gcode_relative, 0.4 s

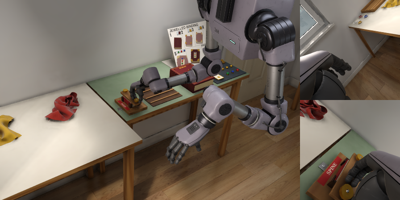R 333 -361 79, -1 0 -100, 31 -95 0, 37, tips 14 20 124, 23 72 125, 5 72 125, -12 41 60, -27 39 54. L 370 291 272, 0 0 -100, -100 0 0, 96, tips 15 12 123, 26 -105 124, 5 -106 125, -16 -106 122, -40 -102 103. Base. Camera 796 1020 1039, -30 -78 -55, -94 34 4

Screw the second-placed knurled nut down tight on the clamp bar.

T1 G91 G1 X0.5 Y-0.1 Z-0.6 A-0.1 B0.3 C41.1 S37.0
T1 M100 (thumb) 0.6 1.7 -0.3
T1 M100 (ring) 0.3 0.3 3.6
T1 M100 (little) 0.2 -0.8 2.9
